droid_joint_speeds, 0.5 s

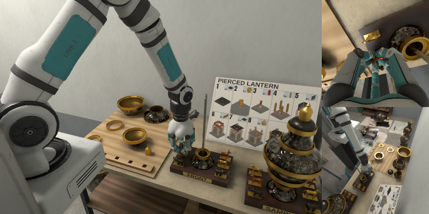R joints 29 38 116 2 26 135, 470 -223 66, 2 0 -100, -97 -25 -2, 12, tips 0 -14 145, 14 -6 146, 8 13 145, -8 11 144, -12 -4 145. Torso joints 760. Base. Camera -187 -435 641, 80 36 -48, 38 -92 -5

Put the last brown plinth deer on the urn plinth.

[0.01, 0.03, -0.02, 0.04, -0.01, -0.04, 0.93, 0.000, 0.000, 0.000, 0.000, 0.000, 0.000, 0.000, 0.000, 0.000, 0.000, 0.000, 0.000, 0.000, 0.000, 0.000, 0.000, 0.000, 0.000, 0.000]
